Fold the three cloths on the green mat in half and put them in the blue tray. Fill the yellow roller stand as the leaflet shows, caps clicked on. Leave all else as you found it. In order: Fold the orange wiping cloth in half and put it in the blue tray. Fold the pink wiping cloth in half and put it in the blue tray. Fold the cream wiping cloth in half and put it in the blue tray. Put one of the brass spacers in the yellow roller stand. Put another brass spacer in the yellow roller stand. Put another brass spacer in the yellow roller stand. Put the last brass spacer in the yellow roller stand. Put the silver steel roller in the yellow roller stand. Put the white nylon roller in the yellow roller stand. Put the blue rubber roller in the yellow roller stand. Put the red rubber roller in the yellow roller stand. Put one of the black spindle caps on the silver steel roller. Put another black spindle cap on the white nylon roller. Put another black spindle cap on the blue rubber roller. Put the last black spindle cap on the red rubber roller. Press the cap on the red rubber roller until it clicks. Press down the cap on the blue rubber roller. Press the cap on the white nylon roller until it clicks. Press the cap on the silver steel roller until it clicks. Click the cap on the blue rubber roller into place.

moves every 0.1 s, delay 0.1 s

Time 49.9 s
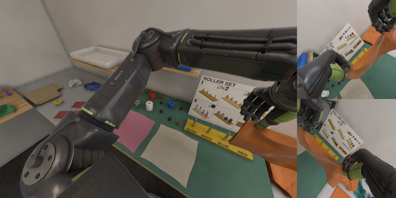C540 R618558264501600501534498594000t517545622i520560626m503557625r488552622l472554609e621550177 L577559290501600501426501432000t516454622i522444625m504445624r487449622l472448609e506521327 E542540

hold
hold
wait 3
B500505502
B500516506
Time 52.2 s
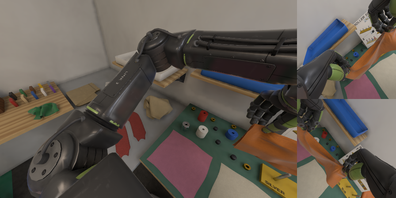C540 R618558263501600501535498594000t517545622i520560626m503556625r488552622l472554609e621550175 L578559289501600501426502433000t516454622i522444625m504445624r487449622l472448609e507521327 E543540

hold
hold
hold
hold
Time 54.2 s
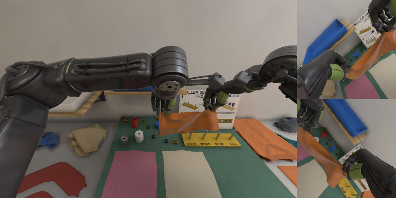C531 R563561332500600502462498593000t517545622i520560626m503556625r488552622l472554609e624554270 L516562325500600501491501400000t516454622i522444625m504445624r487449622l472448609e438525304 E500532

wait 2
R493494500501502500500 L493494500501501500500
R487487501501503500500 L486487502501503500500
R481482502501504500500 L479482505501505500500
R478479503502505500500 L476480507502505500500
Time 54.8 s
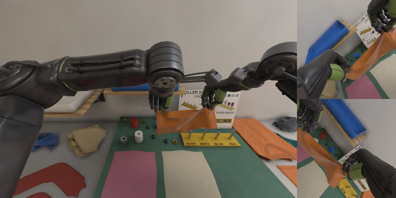C531 R560558333499600502465497594000t517545622i520560626m503556625r488552622l472554609e621551275 L512558326500600502488502401000t516454622i522444625m504445624r487449622l472448609e432524303 E500532

R477479504503506499500 L475479508503505500500
R478480504503505499500 L476479508503505501500
R479481504502505500500 L477480509503505501500
R480481504502505500500 L478482510503504500500
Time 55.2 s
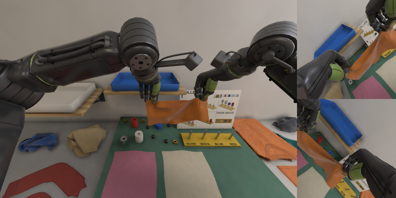C531 R550548335500600506472494596000t517545622i521560626m503557625r488552622l472554609e613544284 L502549330500600506480506402000t516454622i522444625m504445624r487449622l472448609e423523300 E500532

R480483505503504500500 L479483510503504500500
R480484505503503500500 L479484511503503500500
R481486505503503500500 L479485511503502501500
R481487505504502500500 L480486512503502501500
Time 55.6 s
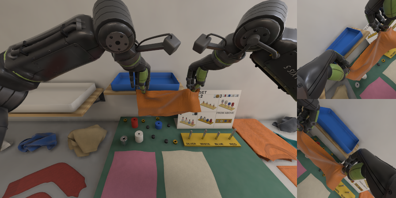C531 R541540338500600510478490597000t517545622i521560626m503557625r488552622l472554609e605538290 L493542335500599510475510404000t516454622i522444625m504445624r487449622l472448609e416524297 E500532

R482489506504501500500 L481488512503502500500
R482490507503501500500 L481490513503501500500e487500493
R481491509503500500500 L481491514504500500500
R481491511504500500500 L481491515505500500500
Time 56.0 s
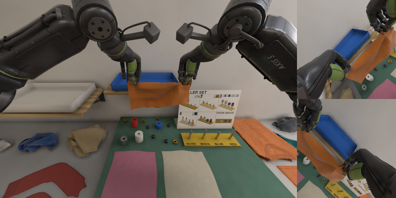C531 R533535342500599514480486597000t517545622i521560626m503557625r488552622l472554609e598534294 L485536342500599515473514405000t516454622i522444625m504445624r487449622l472448609e410524294 E500532

R482492515505500500500 L481491517505500500500
R482492518505500500500 L482492518504500500500
R483493520505500500500 L483492519504500500500
R485494522505500500500 L484493519505500500500
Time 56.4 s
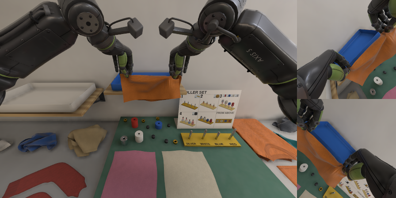C531 R525531349500598521479480596000t517545622i521560626m503557625r488552622l472554609e590531297 L477532350500598521473520406000t516454622i522444625m504445624r487449622l472448609e407526293 E500532

R488495522505500500500 L486495520505500500500
R490496521505500500500 L488496520505500500500
R492498521504500500500m501488494 L491497519504500500500
R495499520504500500500 L494499519504500500500
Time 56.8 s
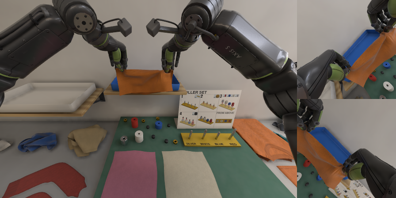C531 R519529360500596527479473594000t517545622i521560626m503557625r488552622l472554609e584530300 L472530360501596527473527407000t516454622i522444625m504445624r487449622l472448609e406528294 E500532

R499501520504500500500 L498501519504500500500
R501503520503500500500l500499500 L500503518503500500500
R501505520503500500500 L500504519503499500500
R502506520503500500500 L500506520503499500500e505502504
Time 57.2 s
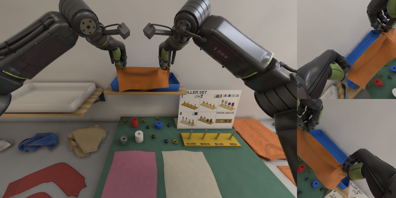C531 R518529369500595531479469593000t517545622i521560626m503557625r488552622l472553609e581531301 L470530369501595532473531409000t516454622i522444625m504445624r487449622l472448609e408530296 E500532

R502507520503500500500 L501506519503500500500
R502508519503500500500 L501506518503500500500
R502508518503500500500 L501507518503500500500
R502508517 L501508517
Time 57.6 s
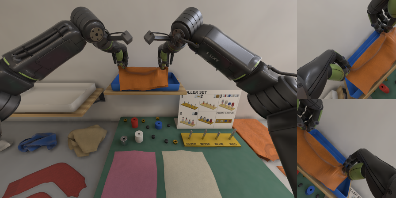C531 R518532378500594535479465591000t517546622i521560626m503556625r488552622l472553609e579534303 L471533378501594535473534410000t516454622i522444625m504445624r487449622l472448609e410531298 E500532

R502509517502501500500 L501509516502500500500
R502510516 L501510515
R501512514502500500500 L500511514502500500500
R501512513 L500511513502500500500
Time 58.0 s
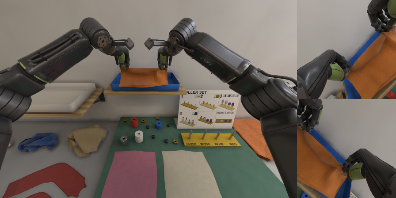C531 R519535386500593537480463591000t517546622i521560626m503556625r488552622l472553609e577536304 L471536386501593537473536411000t516454622i522444625m504445624r487449622l472448609e413534300 E500532

R501510510502500500500 L501510510
R502507507 L501507506501500500500
R502504503 L500503502
hold
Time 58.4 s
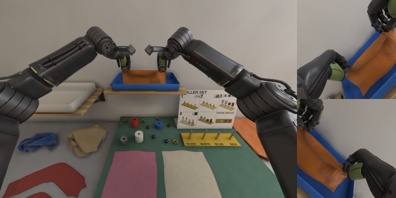C531 R519539390500592539479462590000t517546622i521560626m503556625r488552622l472553609e577538305 L471540390501592539473538411000t516454622i522444625m504445624r487449622l472448609e414536301 E500532

hold
hold
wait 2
R501504502 L500504502
R501507506 L500507506
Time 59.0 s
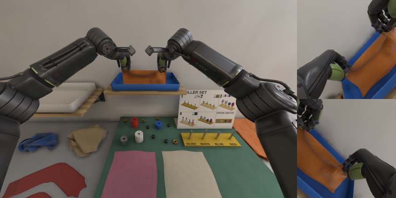C531 R519539391500592539479462590000t517546622i521560626m503556625r488552622l472553609e577538305 L471540390501592539473538411000t516454622i522444625m504445624r487449622l472448609e414536302 E500532

R501510510 L500510509501500501500
R501511512501500500500 L500511511
R500511512 L500512511501500500500
R501512511 L500511511
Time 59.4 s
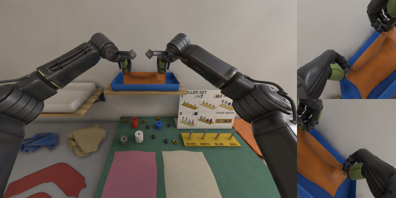C531 R519543396500592540479461590000t517546622i521560626m503556625r488552622l472553609e574540306 L471544395500592540473539412000t516454622i522444625m504445624r487449622l472448609e416539303 E500532

R501512511501500500500 L500511510
R501511511 L500511510501500500500e505502503
R501510510 L500511510
R500510510 L500510509
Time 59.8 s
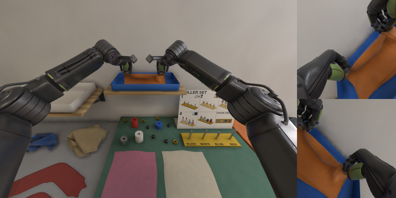C531 R519548401500591540479460589000t517546622i521560626m503556625r488552622l472553609e572543307 L471549400500591541473539412000t516454622i522444625m504445624r487449622l472448609e418540304 E500532

R501510509 L500510509
R501510508 L500510508
R501510508 L500509508
R501509508 L500509508
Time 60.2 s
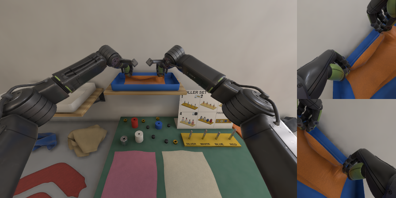C531 R519553406500591540479461589000t517546622i521560626m503556625r488552622l472553609e569544308 L471554405501591541473539412000t516454622i522444625m504445624r487449622l472448609e421543306 E500532

R501509507 L500509507
R500508507 L500508506
R500506505 L499506505
R501504503 L500505503
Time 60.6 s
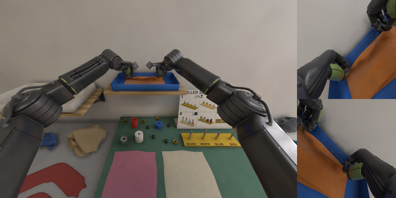C531 R519556409500591540479461589000t517546622i521560626m503556625r488552622l472553609e566546309 L471557408501591541473539412000t516454622i522444625m504445624r487449622l472448609e424544307 E500532

R501503501
hold
hold
R501500498t504535478i499472487 Li497525488
Rt502525486i499478491m501492496r500502500l500503500 L500500499t504476486i498518492m501507497r500498500l500497500
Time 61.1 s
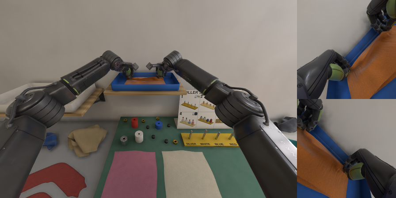C531 R519557410500591541479460589000t517546622i521560626m503556625r488552622l472553609e566546309 L471558409501591541473539412000t516454622i522444625m504445624r487449622l472448609e424545307 E500532

R501499499t499505497i500490496m501499499r500506500l500506500 L500499499t501496497i498506497m500500499r500493500l499493500
Rt498488502i501500499m501505500r500508500l500510500 Lt499512502i498496500m500494501r500489500l499491500
R501498499t498484502i502503499m501507500r500509500 L500499499t499516503i499493500m500492501l500491500
Rt497484503m500506501l501506500 L500498499t499516503i500493500m500492501r500494500l501493500
